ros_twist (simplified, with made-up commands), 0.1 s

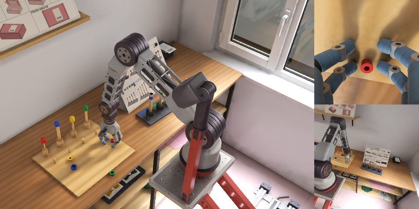R 737 51 25, 0 0 -100, 96 27 0, 30, tips 18 -23 147, 18 23 146, -18 23 146, -18 -23 146. Base. Camera -217 962 1425, 45 -61 -65, -77 -64 6

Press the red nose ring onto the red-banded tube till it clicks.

twist: {linear: {x: 0.000, y: 0.000, z: 0.000}, angular: {x: 0.00, y: 0.00, z: 0.00}}
gripper: {position: 0.035}
thumb: {thumb_x: 0.000, thumb_y: 0.000, thumb_z: 0.000}
index: {index_x: 0.000, index_y: 0.000, index_z: 0.000}
middle: {middle_x: 0.000, middle_y: 0.012, middle_z: -0.001}
ring: {ring_x: 0.000, ring_y: 0.000, ring_z: 0.000}
cmd_vel: {linear: {x: 0.000, y: 0.000}, angular: {z: 0.00}}
